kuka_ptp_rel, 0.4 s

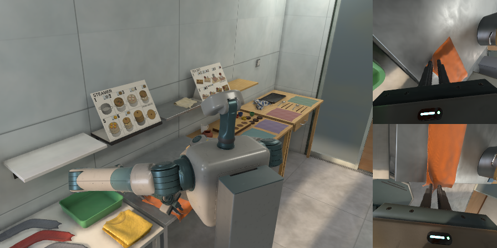R joints 74 -13 -120 100 69 -103 -89, 407 39 29, 28 -49 -83, 40 -72 56, 16. L joints 70 45 -100 86 110 -43 -153, 617 176 28, 2 -57 -82, 3 -82 57, 16. Torso joints 795. Base. Camera -769 562 1126, 83 -39 -40, -42 -91 1

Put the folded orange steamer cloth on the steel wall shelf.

R: PTP_REL {A1 0.45, A2 -1.48, A3 1.35, A4 -0.25, A5 1.86, A6 -1.46, A7 0.24}
L: PTP_REL {A1 1.22, A2 2.29, A3 0.25, A4 1.97, A5 -0.16, A6 -1.15, A7 0.79}
